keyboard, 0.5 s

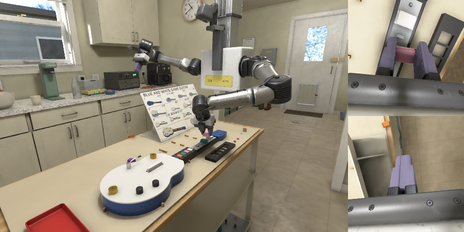R -240 37 1266, -36 85 -38, -77 -4 63, 0. L 157 340 907, 26 87 41, 87 -2 -50, 29. Base. Camera 436, -1 27 96, 100 3 0

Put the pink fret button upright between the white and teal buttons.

L> d5 f14 w18 i3 e9 l1 x29
